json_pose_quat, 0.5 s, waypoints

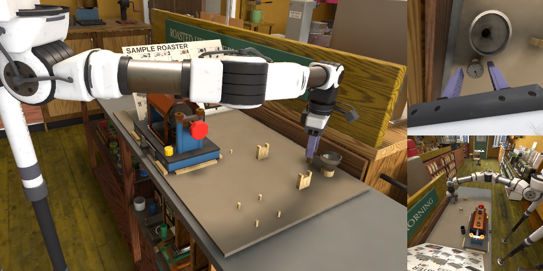R 896 76 58, 1 0 -100, -69 -72 -1, 48. Base. Camera 395 -601 494, 22 86 -46, 97 -24 2
{"arm": {"position": [0.896, 0.076, 0.058], "rotation": [0.004, -0.928, 0.371, -0.004], "gripper": 0.048}, "base": [0.000, 0.000, 0.000]}

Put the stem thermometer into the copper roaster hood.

{"arm": {"position": [0.896, 0.075, 0.058], "gripper": 0.000}}
